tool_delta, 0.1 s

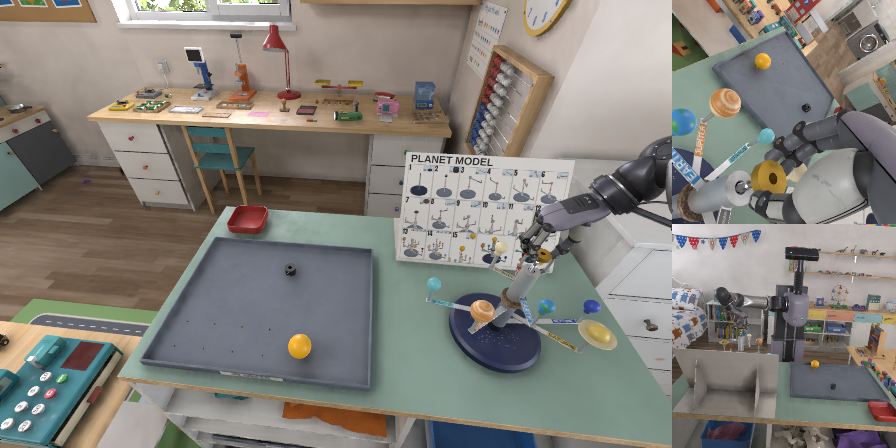R 357 375 355, 0 100 0, -100 0 9, 21, tips 12 21 104, 21 55 105, 5 55 105, -9 36 47. Base. Head -8 41. Camera 1436, 0 66 76, 100 0 0

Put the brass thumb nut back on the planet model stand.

R499501513501500492485t502520494i497490497m500491496r500500500 B500500500
